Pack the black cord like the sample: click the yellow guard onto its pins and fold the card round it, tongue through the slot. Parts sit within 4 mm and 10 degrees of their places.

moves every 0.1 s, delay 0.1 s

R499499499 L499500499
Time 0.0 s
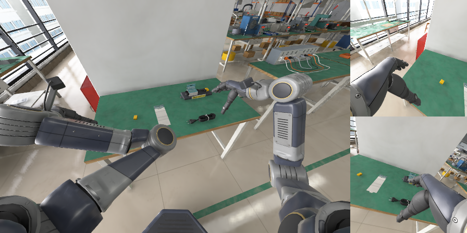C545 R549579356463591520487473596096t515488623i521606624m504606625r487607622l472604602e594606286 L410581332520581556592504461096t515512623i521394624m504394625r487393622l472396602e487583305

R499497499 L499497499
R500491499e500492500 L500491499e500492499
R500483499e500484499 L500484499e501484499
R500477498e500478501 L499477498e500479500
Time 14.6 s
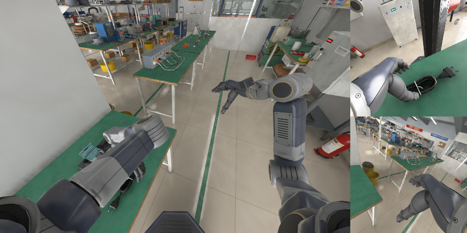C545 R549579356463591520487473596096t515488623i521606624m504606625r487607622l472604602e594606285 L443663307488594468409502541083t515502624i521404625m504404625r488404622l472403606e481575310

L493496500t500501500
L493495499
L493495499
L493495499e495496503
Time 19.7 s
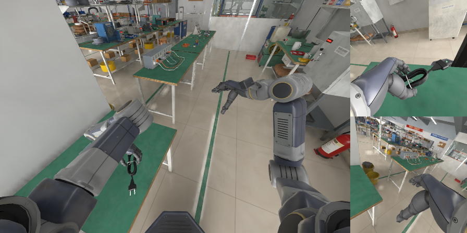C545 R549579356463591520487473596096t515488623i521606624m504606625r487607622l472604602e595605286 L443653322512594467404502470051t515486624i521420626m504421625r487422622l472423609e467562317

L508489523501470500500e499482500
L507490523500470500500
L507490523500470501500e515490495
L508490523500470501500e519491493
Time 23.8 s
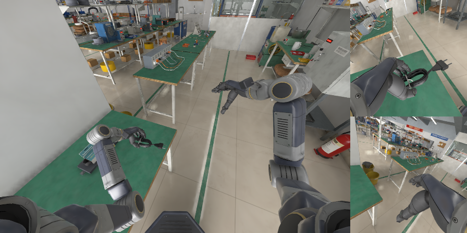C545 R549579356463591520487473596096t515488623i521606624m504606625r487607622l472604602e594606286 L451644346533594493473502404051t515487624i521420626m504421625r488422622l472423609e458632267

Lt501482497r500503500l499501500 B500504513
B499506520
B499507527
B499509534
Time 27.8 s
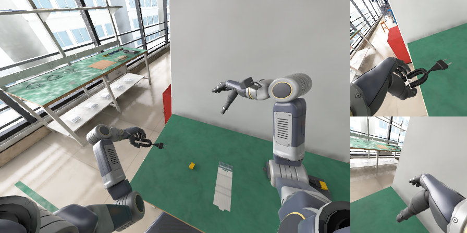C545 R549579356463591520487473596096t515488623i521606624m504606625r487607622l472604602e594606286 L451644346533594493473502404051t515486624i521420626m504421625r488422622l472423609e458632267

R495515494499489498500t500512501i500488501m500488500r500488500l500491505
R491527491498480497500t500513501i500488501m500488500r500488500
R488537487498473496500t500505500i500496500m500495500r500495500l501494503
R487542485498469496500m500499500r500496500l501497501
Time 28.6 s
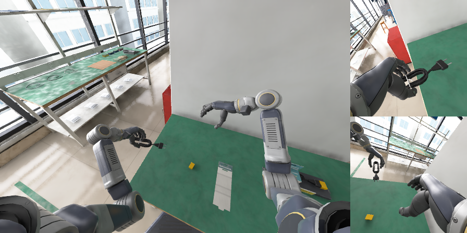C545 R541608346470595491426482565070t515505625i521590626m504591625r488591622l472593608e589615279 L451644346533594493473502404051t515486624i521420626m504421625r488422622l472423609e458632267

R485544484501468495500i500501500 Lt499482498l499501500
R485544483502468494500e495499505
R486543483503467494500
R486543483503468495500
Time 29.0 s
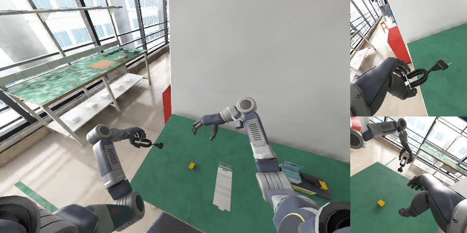C545 R535628339485597482403489521072t515503625i521591626m504591625r488591622l472593608e586616281 L451645346533594493473502404051t515487624i521420626m504421625r488422622l471423609e458632266

R485544483504468496500
R486544482504468496500
R486543482505468496500
R486543482505468497500
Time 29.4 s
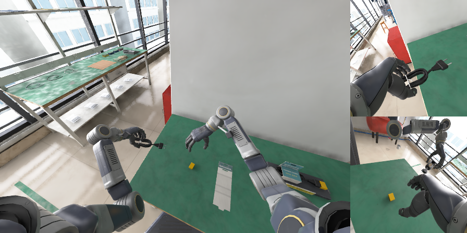C545 R529650331502599484406497467073t515503625i521591626m504591625r488591622l472593608e581617284 L451645346533594493473502404051t515487625i521420626m504421625r488422622l471423609e458632266

R487540483505470498500
R490530487504478499500
R494519491503486500500e496499505
R497509495501493500500
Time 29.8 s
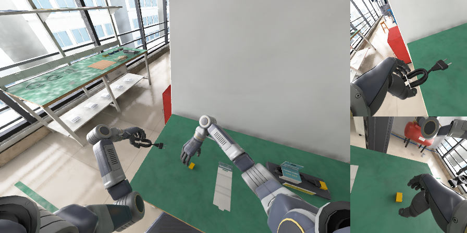C545 R525663326508599491422501438073t515503625i521591626m504591625r488591622l472593608e578617285 L451645346533594493473502404051t515487625i521420626m504421625r488422622l471423609e458632266

hold
hold
hold
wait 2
R500499499
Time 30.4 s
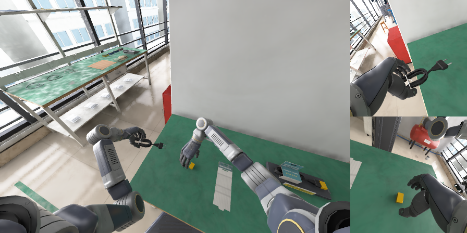C545 R524664325509599491424501435073t515503625i521591626m504591625r488591622l472593608e577617286 L451644346533594493473502404051t515487625i521420626m504421625r488422622l472423609e458632267

Ll501501500
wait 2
R499506499t500504500i500496500m500495500r500495500l500495501
R499513499501500500500
R500518498t500504500i500496500m500495500r500495500l500494501
R501518498t500504500i500496500m500495500r500495500l500494500
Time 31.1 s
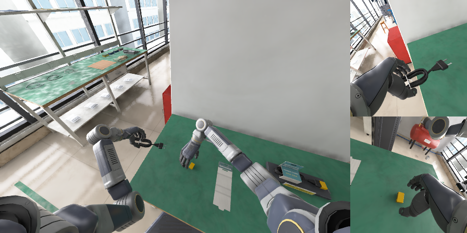C545 R524668325509599492424502435066t515506625i521587626m504586625r488587622l472588609e577618285 L451644346533594493473502404051t515487625i521420626m504421625r488422622l472423609e458632267

R501516498t500504500i500496500m500495500r500495500
R500512499t500504500i500496500m500495500r500495500l500495500
R500506499t500504500i500496500m500495500r500495500l500495500
Rt500504500i500495500m500495500r500495500l500495500
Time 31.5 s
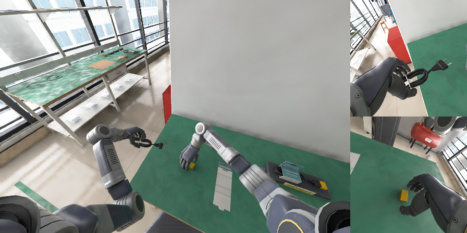C545 R524675325509599492424501435054t515511625i521582626m504580625r488580622l472580609e576619284 L451644346533594493473502404051t515487625i521420626m504421625r488422622l472423609e458632267

Rt500504500i500495500m500495500r500495500l500495500
Rt500504500i500495500m500495500r500495500l500495500
Rt500504500i500494500m500495500r500495500l500495500
Rt500504500i500494500m500495500r500495500l500495500
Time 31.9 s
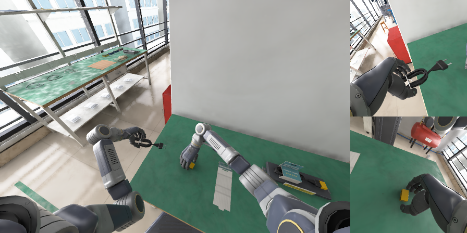C545 R524675325509599492424502435044t515516625i521576626m504574625r488574622l472574609e576619284 L451644346533594493473502404051t515487625i521420626m504421625r488422622l472423609e458632267

Rt500505500i500494500m500495500r500495500l500495500
Rt500505500i500494500m500495500r500495500l500495500
Rt500505500i500494500m500495500r500495500l501495500
R500499499t500505500i500494500m500495500r500495500l501495500
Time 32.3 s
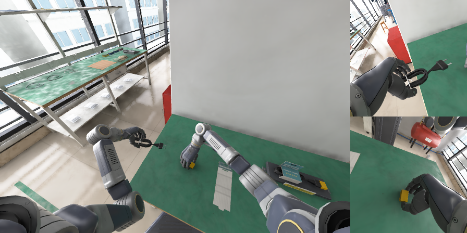C545 R524675325509599492424502435032t515521625i521568626m504568625r488568622l472568609e576619284 L451644346533594493473502404051t515487625i521420626m504421625r488422622l472423609e458632267

Rt500501500i500499500m500495500r500495500l500495500
R500499499i500499499m500495500r500495500l500495500
R500498499m500495500r500495500l500495500
Rm500495500r500495500l500495500
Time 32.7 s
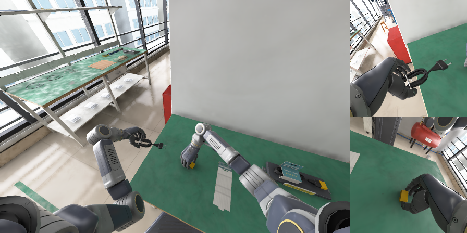C545 R524675325509599492424502435029t515521625i521568626m504561625r488562622l472561609e576619284 L451644346533594493473502404051t515487625i521420626m504421625r488422622l472423609e458632267

R500494499m500495500r500495500l500495500
R500489499i500499500m500495500r500495500l500495500
R501484499m500495500r500495500l500496500
R500481499m500495500r500495500 Lt500481497l499501500
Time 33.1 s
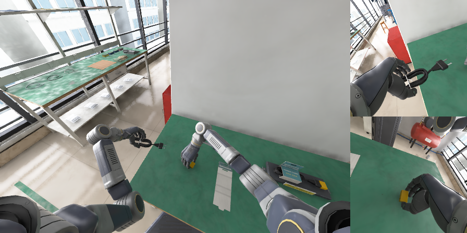C545 R524671325509599492424502435026t515521625i521568626m504555626r488555622l472555609e576618284 L451644346533594493473502404051t515487625i521420626m504421625r488422622l472423609e458632266

R500487499t501510498i500496499m500499499r500501500l500504500
Rt501517497i500492498m500499498
Rt501520495i499489497m500499498
Ri499488497
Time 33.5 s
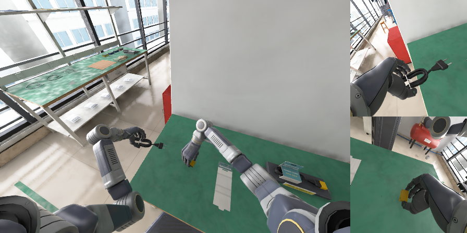C545 R524667325509599492424502435020t514526624i521569626m504552624r488555622l472558609e577618285 L451644346533594493473502404051t515487625i521420626m504421625r488422622l471423609e458632267

R500499499i499485496m500497499r500499500l500498500
Ri499484496
R501494499500501500500t503516496i499483495
R502486499500502500500
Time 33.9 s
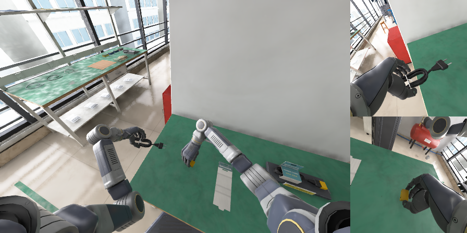C545 R524666325509599492424501435018t514527624i521570626m504550623r488554622l472556609e577618285 L451644346533594493473502404051t515487625i521420626m504421625r488422622l471423609e458632266

R507480500500507500500
R515479501500517500500t503517496i500485496
R523480501500525500500e517507478
R527483501500529500500e516509474
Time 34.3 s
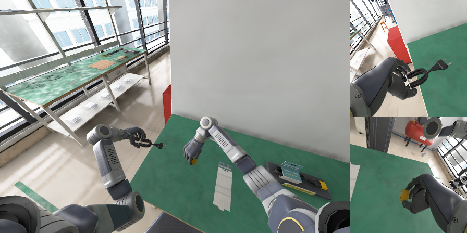C545 R530658325507599490411502455018t514527624i522570626m504549623r488554622l472556609e582620279 L451644346533594493473502404051t515487625i521420626m504421625r488422622l471423609e458632266

R528486501500530500500e511510472
R527487501500530500500t504516496i499484496
R523488501500526500500
R517491501500518500500
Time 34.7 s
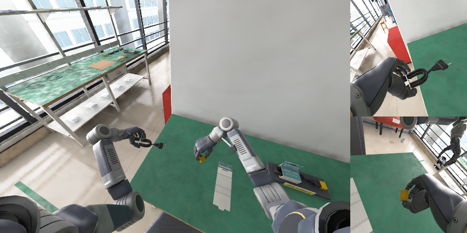C545 R540652326502599489400501493018t515527624i522570626m504549623r488554622l472556609e585624267 L451644346533594493473502404051t515487625i521420626m504421625r488422622l471423609e458632267

R510495500500510500500
R503498499500504500500 Ll501501500
R500499499
hold
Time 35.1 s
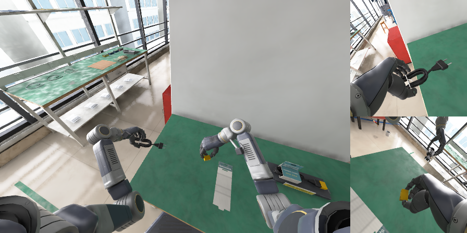C545 R544651326500599488400501506018t515527624i522570626m504549623r488554622l472556609e585625264 L451645346533594493473502404051t515487625i521420626m504421625r488422622l472423609e458632267

hold
B498499497
B493496485
R500499498500500500500 B487491468
R502499497 B480487452
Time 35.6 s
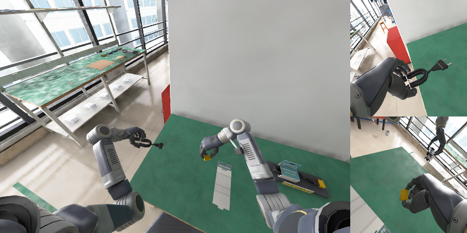C545 R544651326501599488400501506018t515527624i522570626m504549623r488554622l472556609e587625261 L452645346534594492473502404051t515487625i521420626m504421625r488422622l472423609e461632265

B475484441
B472482434
B472482433
B473484437
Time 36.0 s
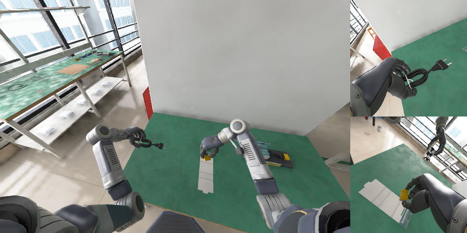C545 R544651326500599488400501506018t515527624i522570626m504549623r488554622l472556609e584625264 L451644346533594493473502404051t515487625i521420626m504421625r488422622l472423609e457632267

B477486445
B482489457
B489493473
hold
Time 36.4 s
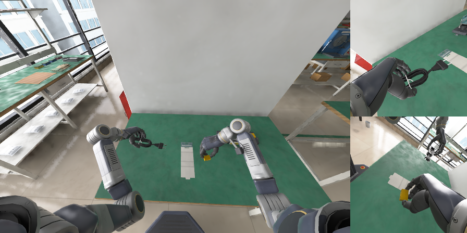C545 R543651327500599488400501506018t515527624i522570626m504549623r488554622l472556609e584625266 L451644347533594493473502404051t515487625i521420626m504421625r488422622l472423609e457632268

hold
hold
hold
hold
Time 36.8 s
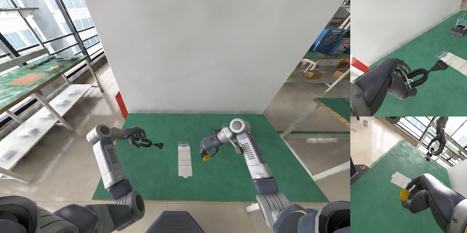C545 R544651326500599488400501506018t515527624i522570626m504549623r488554622l472556609e585625264 L452645346533594493473502404051t515487625i521420626m504421625r488422622l472423609e459632266

hold
hold
hold
R500500500500501500500t504516496i498483495 L500500500
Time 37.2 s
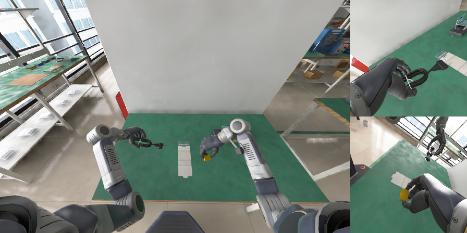C545 R544651327500599488400501506018t515527624i522570626m504549623r488554622l472556609e585625265 L451644346533594493473502404051t515487625i521420626m504421625r488422622l472423609e458632267

R503501500500506500500 L506501499
R507502501500513500500 L514502497500499500500
R512504503500521500500 L525504496500498500500
R517506504500527500500 L534506496500497500500
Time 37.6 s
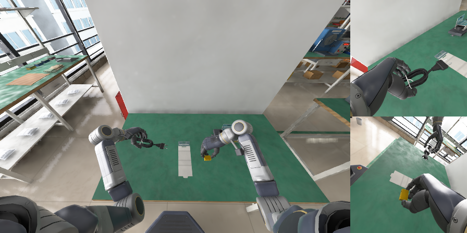C545 R546652327499599488402501520018t517526624i520570626m504549623r488554622l472556609e583628260 L456645346533594493474502403051t515487625i521420626m504421625r488422622l472423609e459634262

R518506505500530500500 L539508496500497500500t501481497l499502500
R518506505500531500500 L540509497501497500500
R517507505500531499500t501516496i500484496 L541509497501496500500
R517507505500531499500 L541509496500496500500l500500501
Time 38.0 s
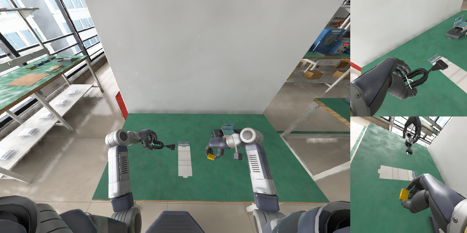C545 R554655330493599489421501561018t517526624i520570626m504549623r488554622l472556609e574633250 L473649345533594495478502402051t516486625i521420626m504421625r488422622l471424609e456636253

R518506505501530499500 L540509496500497499500
R518506505501530500500 L540509496500497499500
R517507505500531500500 L541509496500497500500
R517507504500531500500 L541508496500497500500t500482497l500499500
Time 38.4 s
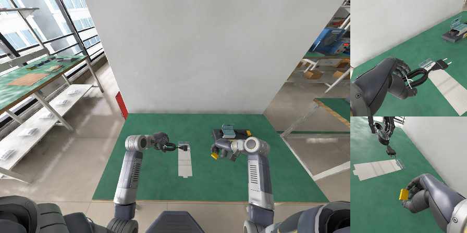C545 R562658333489599494457501590018t516526624i521570626m504549623r488554622l472556609e563636244 L491654343534594496484502401051t516486625i521420626m504421625r488422622l471423610e455636249

R517506504500530499500 L541508497500496500500
R516507505500530499500 L540508497501496500500t499482497l501498499
R511508506500530500500 L537511496501497500500
R503509507500527500500 L533513496500498499500
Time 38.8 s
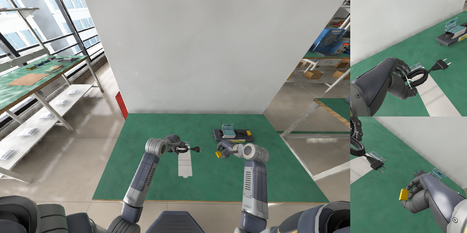C545 R569662336487599499508502600018t516526624i521570626m504549623r488554622l472556609e555636240 L511659342534594498489502401051t515486624i521420626m504421625r488422622l472421609e457636250

R489509509500519499500 L521513498500498499500l500501500
R478509509500511499500 L509513499
R480505506501505500500 L502510499
R487502503 L500506498
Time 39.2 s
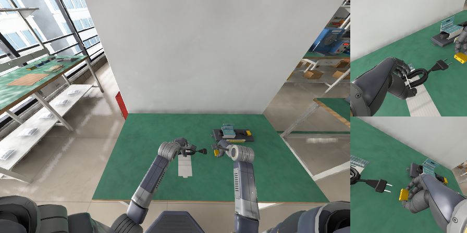C545 R564665339488599502527502596018t516526624i521570626m504549623r488554622l472556609e553636239 L517664342534594499491502400051t515486624i521420626m504421625r488422622l472422609e458636250

R493501501500500500500
L499500499
R499500499t501515496i499483495
hold
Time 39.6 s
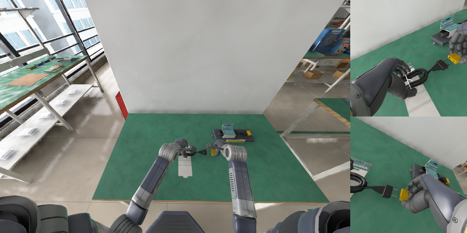C545 R562666340488599502528501596018t515526624i521570626m504549623r488554622l472556609e554636239 L517665342534594499491502400051t515486624i521420626m504421625r488422622l472422609e458636250

hold
hold
R498498498501497501500
R496498498501495502500 L500500499
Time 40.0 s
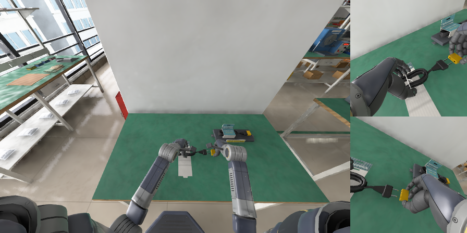C545 R561666340488599502527501596018t515526624i520569626m504549623r488554622l472556609e553636239 L517665342534594499491502400051t515486624i521420626m504421625r488422622l472422609e458636250

R495498498501496502500
R494499499
R493499499500499500500
R493499499500499500500
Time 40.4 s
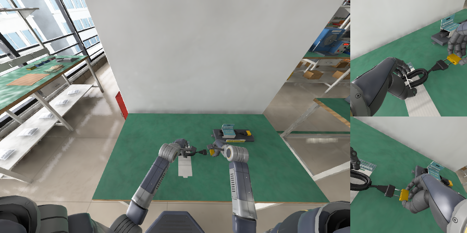C545 R559665340486599502522501598018t515526624i520569626m504549623r488554622l472556609e553636238 L517665342534594499491502400051t515486624i521420626m504421625r488422622l472422609e458636250

R492499499
R490499499
R491499499 Lt502482497l500501500
R495499499
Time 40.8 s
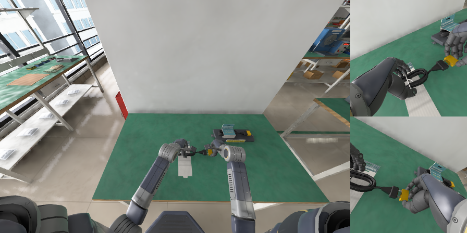C545 R555665340486599502522501598018t514526624i520569626m504549623r488554622l472556609e553636238 L517665342534594499491502400051t515486624i521420626m504421625r488422622l472422609e458636250

R497499499
hold
hold
hold
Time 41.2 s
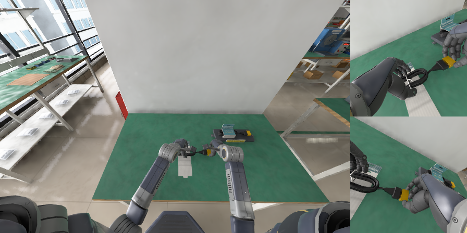C545 R555665340486599502522501598018t515526624i520569626m504549623r488554622l472556609e553636238 L517665342534594499491502400051t515486624i521420626m504421625r488422622l472422609e458636250

L501499499t502471494i500515498m500507499r500505499l500502500
L503499499t503460489i500521496m500511498r500506499
L505499499t504460488
L507499499t504458487i499523495m500512497l500503500
L509499499e509498501
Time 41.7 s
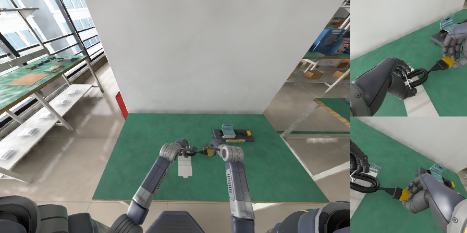C545 R556665340486599503522501598018t514526624i520570626m504549623r488554622l472556609e553636238 L519666342534594499491502400050t514486624i521421625m503421625r487422622l472423609e459635250

L511499498r501506499e509498501
L513498498
L515498498
Ri501484496 L516498497
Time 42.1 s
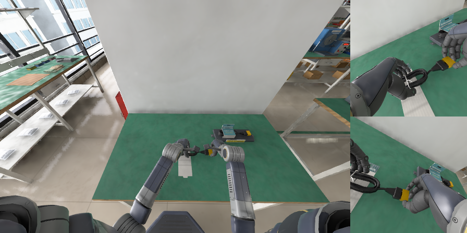C545 R557665340487599503523500597018t514526624i520570626m504549623r488554622l472556609e553636238 L521666342533594499492502400050t512486624i520421625m503421625r487422622l471423609e461635250

Rt503518495i501486497 L516498497
R489500499 L514497497
hold
hold
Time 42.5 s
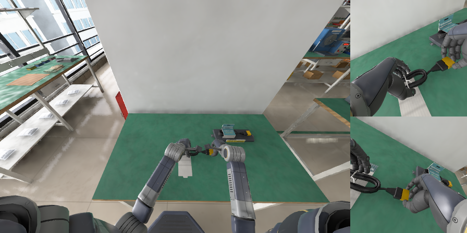C545 R558665340488599503523500597018t513528624i522571626m504551623r488554622l472556609e553636238 L522666342533594499493502400050t511486624i519421625m503421625r487422622l471423609e462635251

L511498496
L510498496t507461489i501520496m502511498r500505499
L506498496t507465491i501518497m502510498
L502497497t506469493i502516498m501509499r501504499
L498497497t506471494i502515498m501508498
L495498497t505472494i501514498r501503500
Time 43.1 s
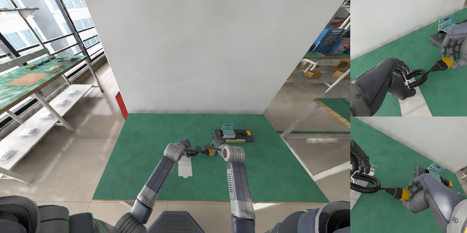C545 R557665340487599503523500597018t513528624i522571626m504550623r488554622l472556609e553636238 L521665342534594499492502400050t512486624i519421625m503421625r487422621l471423609e461635250

L493499498t504474495m501507498l501502500
L492499499t502475495i501513498
L493499500
L494499500t501476496
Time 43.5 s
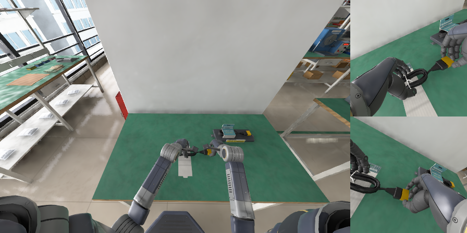C545 R555665340486599503522501598017t515528624i522571626m504549623r488554622l472556609e553636238 L518665342534594499491502400051t514487624i520421625m504421625r488422622l472424609e459635249

Rt501517495m500500501 Lt500476496
Lm500506499
Lt499476496i500512499
hold
Rt500516496i498486496m500500499
Rt500510498i498492499m500498497r500499499
Rt500498502i499508502m501491484r501491491l502497498 Lt498477496
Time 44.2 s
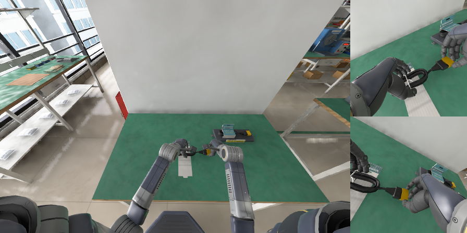C545 R554665340485599502522501598017t515528624i521572627m504548621r488553621l472556609e553636238 L517665342535594499491502400051t514487624i520421626m504421625r488422622l472424609e459636249

Rt500475502i498521501m502489467r503481472l508485485
Rt499465500i495530497m502497459r503486455l508481467
Rt501470498i495522496m501504470r501498459l502488461
Rt501482496i496514496r500504478l501499471
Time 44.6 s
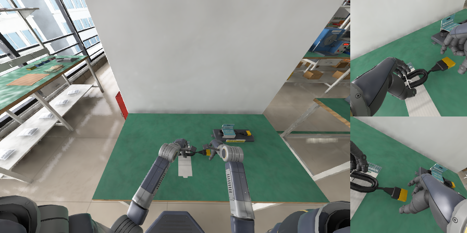C545 R555665340486599502522501598063t515494625i516602625m506542576r491538571l479536570e553636238 L517665342534594499491502400051t513487624i520421626m504421625r488422622l472424609e459636249

Rt500491497l499504486
Rr500500498l500502494
Rt500498500r499501497l500501496
hold
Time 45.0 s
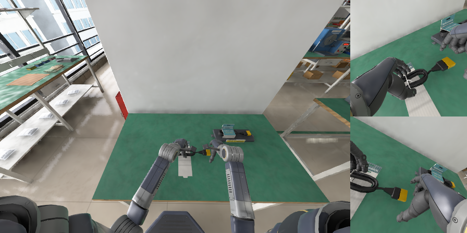C545 R555665340486599502522501598072t515488623i515606623m506543575r490539568l479539561e553636238 L517665342534594499491502400051t513487624i520421626m504421625r488422622l472424609e459636249

hold
hold
Lt498477496i500512498
hold
hold
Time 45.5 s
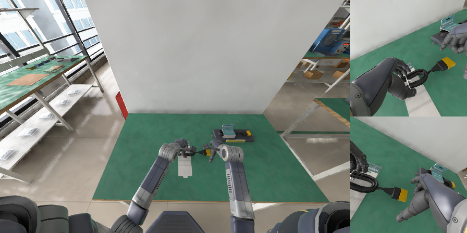C545 R555665340486599502522501598072t515488623i515606623m506543575r490540566l478540559e553636238 L517665342534594499491502400051t512487624i520421626m504421625r488422622l472423609e459636249

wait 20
Lt501477496l499502500
hold
hold
hold
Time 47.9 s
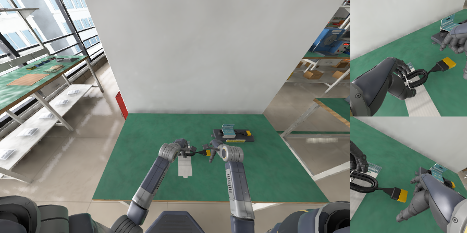C545 R555665340486599502522501598072t515488623i515606623m506543575r490540566l478540559e553636238 L517665342534594499491502400051t512487624i520421625m504421625r488422622l472423609e459636249

hold
hold
hold
hold
hold
hold
hold
hold
hold
hold
hold
hold
hold
Lt500477496l501502500
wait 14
R503493499t500512501i500486502
R507486498t500516500i500482498 L500500499
R509481493501499499500t500514498i500485495 L500504499500499500500
